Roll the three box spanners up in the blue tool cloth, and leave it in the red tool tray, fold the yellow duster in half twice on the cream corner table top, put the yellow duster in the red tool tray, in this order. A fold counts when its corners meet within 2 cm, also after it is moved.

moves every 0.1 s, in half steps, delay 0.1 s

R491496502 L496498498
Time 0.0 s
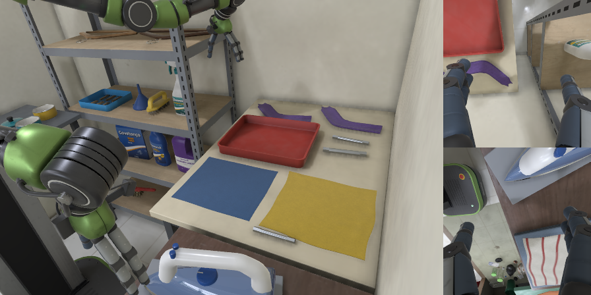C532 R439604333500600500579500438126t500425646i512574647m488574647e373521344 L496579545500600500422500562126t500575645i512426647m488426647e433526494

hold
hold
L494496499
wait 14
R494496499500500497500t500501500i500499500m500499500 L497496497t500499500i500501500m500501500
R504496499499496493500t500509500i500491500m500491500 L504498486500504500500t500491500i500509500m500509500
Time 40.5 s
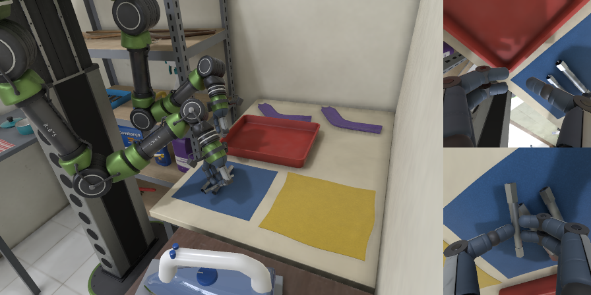C532 R481646432503600497439504579005t500489629i512510631m488511630e393621422 L488632482500600500519500402022t500520629i512481630m488481631e413621518

R432506594500440500500
R446516576500450500500
R460526556500464500500
R477532532503480500500
R489532514
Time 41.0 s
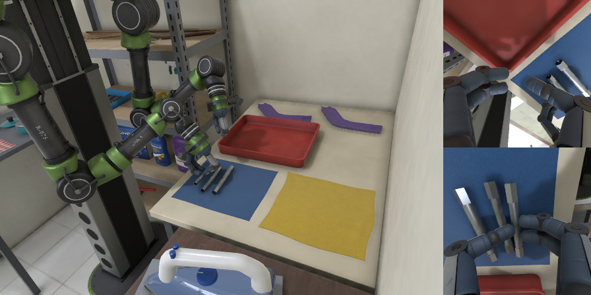C532 R469649449504600497414505551005t500489629i512510631m488511630e381622420 L488632482500600500519500402022t500520629i512481630m488481631e413621518

R495522504
R497512500500500500500t500501499m500498499
Rt500501500i500499500m500499500
Rt500499500i500501500m500501500
Rt500498500i500503500m500502500
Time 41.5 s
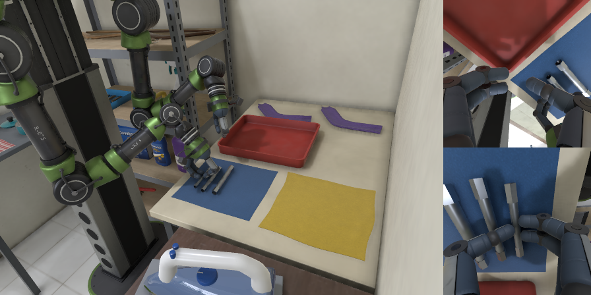C532 R468653450504600498413504549005t500488629i512511631m488511631e379622419 L488632482500600500519500402022t500520629i512481630m488481631e413621518

Rt500496500i500504500m500504500
Rt500495500i500505500m500505500
Ri500505500
Rt500497501m500503500
hold
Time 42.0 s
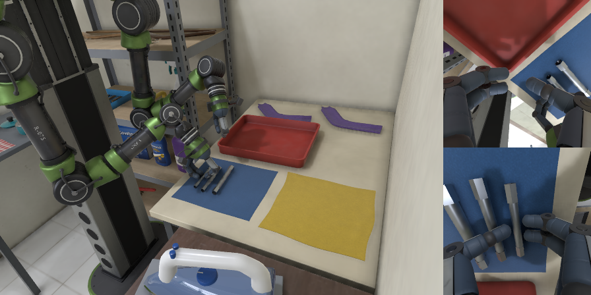C532 R468653450504600498413504549016t500483629i512516631m488516631e379622419 L488632482500600500519500402022t500520629i512481630m488481631e413621518

hold
Rt500499500
Rt500499500
hold
hold
R500496500 L497496500
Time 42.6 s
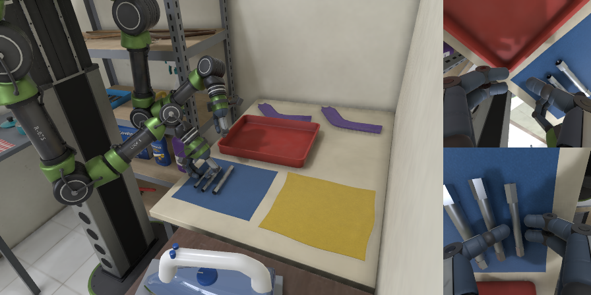C532 R468653450504600498413504549018t500482629i512518631m488517631e379622419 L488632482500600500519500402022t500520629i512481630m488481631e413621518

R500484500t500499501e500484500 L497484500e500484500
R500468500e500468500 L497466500e500466500
R498450501e500452500 L500448500e503452500
R497438500e501448502 L498436501e507448499
R497436500t500500499e501448502 L497436500e507448499
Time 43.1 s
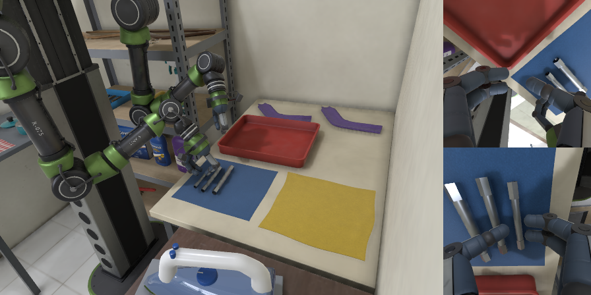C532 R469648450504600498413504549019t500481630i512518631m488517631e379618419 L488627482500600500519500402022t500520629i512481630m488481631e414617518

R497442500e500448500 L497442500e503448500
R498446501e500448500 L497448500e500448500
R498446501e500448500 L498448501e500448500
R498448501e500448500 L498448501e500448500
R497450500e499448498 L497450500e498448501
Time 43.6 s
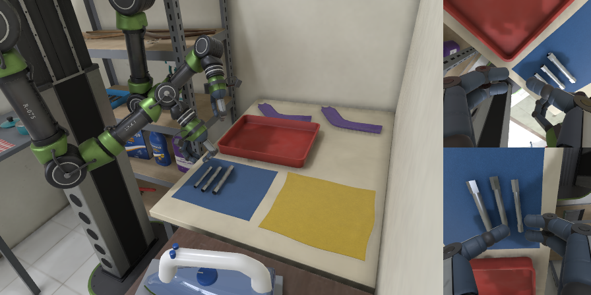C532 R468635450504600498413504549019t500481629i512518631m488517631e379607419 L488614482500600500519500402022t500520629i512481630m488481631e414605518

R497460500e496448498 L499460498e493448504
R499474498e496464498 L497476500e491462502
hold
L497496500
hold
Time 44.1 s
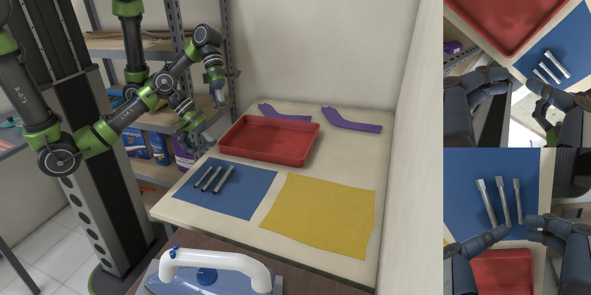C532 R469628450504600498413504549019t500481629i512518631m488517631e379597419 L488607482500600500519500402022t500520629i512481630m488481631e413596518

hold
hold
R489506493500512500500t500499501i500502500m500502500 L490516498500512500500
R479516486500526500500 L481536492498526501500
R464532475500546500500t500499500 L465568485497546500500
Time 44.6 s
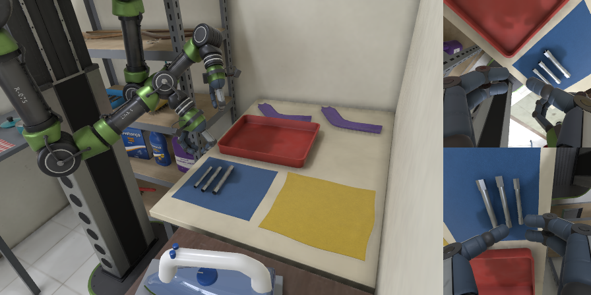C532 R469628450504600498413504549019t500481629i512518631m488517631e379597419 L488607482500600500519500402022t500520629i512481630m488481631e413596518

R454542466500564497500 L452592480496562501500
R447550458500576497500 L444612476496574501500
R442552454499582498500 L443616474496576501500
R444554453499582498500 L447610476494562499500
R446552456499578498500 L452598480494546499500
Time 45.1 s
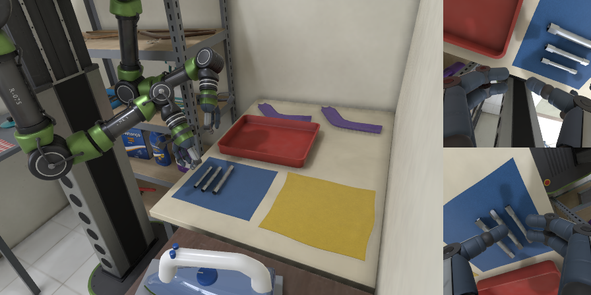C532 R459637442504600497446505584022t500480629i512519631m488519631e374598416 L479627477499600498473498404022t500520629i512481630m488481631e405594522

R455542464499564498500 L462576485497526500500
R466530474499548498500 L474552490
R480516485500528500500 L485528494
hold
L497502500
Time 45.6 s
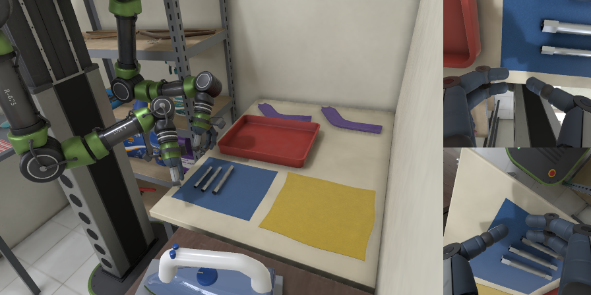C532 R450646435503600495488506599022t500480629i512519631m488519631e370597414 L471643474498600496454496412022t500520629i512481630m488481631e401593526

hold
hold
hold
R497506500500502500500 L497508500
R497516500500506500500 L497522500
R496528501500510500500 L494538499
